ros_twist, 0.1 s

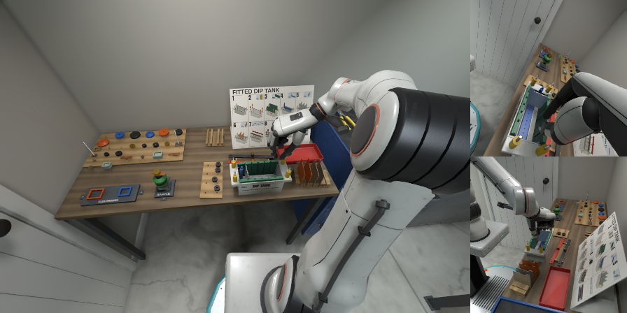R 501 -14 178, -8 10 -99, 8 99 9, 0, tips 21 52 177, 23 81 178, 9 62 105, -14 58 93, -30 56 84. Base. Camera 20 157 710, 66 0 -75, 1 -100 0

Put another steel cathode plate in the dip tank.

twist: {linear: {x: 0.010, y: -0.278, z: -0.030}, angular: {x: 0.01, y: -0.15, z: -0.17}}
gripper: {position: 0.000}
thumb: {thumb_x: 0.000, thumb_y: 0.000, thumb_z: 0.000}
index: {index_x: 0.000, index_y: 0.000, index_z: 0.000}
middle: {middle_x: 0.000, middle_y: 0.000, middle_z: 0.000}
ring: {ring_x: 0.000, ring_y: 0.000, ring_z: 0.000}
little: {little_x: 0.000, little_y: 0.000, little_z: 0.000}
cmd_vel: {linear: {x: 0.000, y: 0.000}, angular: {z: 0.00}}
